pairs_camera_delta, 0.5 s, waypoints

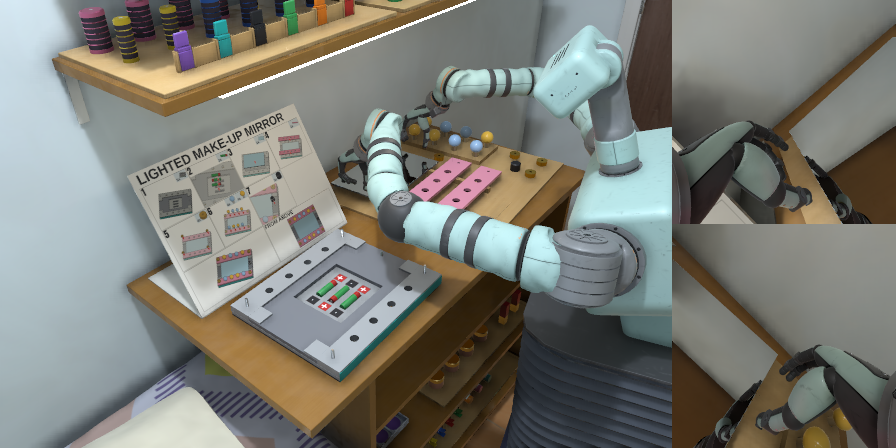R 216 -229 1562, 1 85 53, -74 -35 57, 54, tips 13 6 105, 18 72 105, 3 73 105. L 43 -100 1387, 7 80 60, 82 30 -49, 34, tips 13 -6 104, 18 -73 106, 5 -31 89. Base. Camera 754, -5 -83 -56

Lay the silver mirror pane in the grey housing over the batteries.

R: position x=+0 y=+0 z=-1 rotation rx=+0.0 ry=+0.0 rz=+0.0 grip=-14 thumb thumb_x=+0 thumb_y=+0 thumb_z=+0 index index_x=+0 index_y=+1 index_z=+0 middle middle_x=+1 middle_y=-32 middle_z=-11 | L: rotation rx=-0.2 ry=-0.3 rz=+0.3 grip=+1 index index_x=+0 index_y=+0 index_z=+0 middle middle_x=+0 middle_y=+0 middle_z=+0 | base forward=+0 left=+0 turn_left=+0.0
